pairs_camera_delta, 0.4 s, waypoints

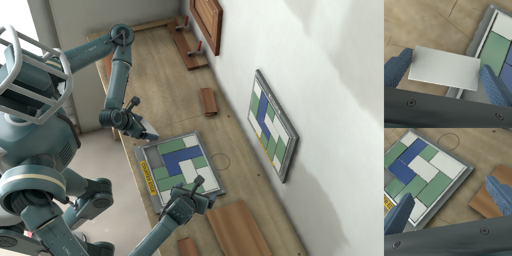R 17 204 1625, 25 -16 96, 94 28 -20, 104. L -167 0 1879, 52 16 84, 58 65 -48, 98. Base. Camera 1562, 2 -61 -79

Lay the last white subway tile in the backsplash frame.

R: position x=+0 y=+0 z=+0 | L: position x=+10 y=+68 z=-35 rotation rx=-0.5 ry=+7.9 rz=+10.1 grip=-9 | base forward=+0 left=+0 turn_left=+0.0
